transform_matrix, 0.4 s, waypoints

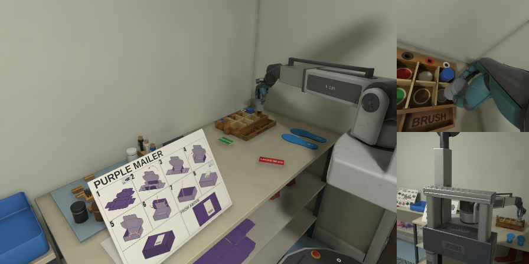R 736 -333 139, -1 0 -100, 86 -50 -1, 40, tips 15 17 122, 23 72 123, 6 72 122, -8 29 64, -17 31 57. Base. Camera -63 892 675, 66 -60 -46, -68 -73 -2
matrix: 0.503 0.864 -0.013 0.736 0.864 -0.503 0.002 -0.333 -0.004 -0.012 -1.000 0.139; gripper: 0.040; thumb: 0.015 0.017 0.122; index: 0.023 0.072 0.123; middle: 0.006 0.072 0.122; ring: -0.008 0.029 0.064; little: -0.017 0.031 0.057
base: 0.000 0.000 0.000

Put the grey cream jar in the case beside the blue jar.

matrix: 0.502 0.865 -0.012 0.736 0.865 -0.502 -0.002 -0.333 -0.008 -0.010 -1.000 0.104; gripper: 0.026; thumb: 0.016 0.033 0.119; index: 0.022 0.063 0.122; middle: 0.006 0.065 0.120; ring: -0.009 0.029 0.063; little: -0.017 0.031 0.058
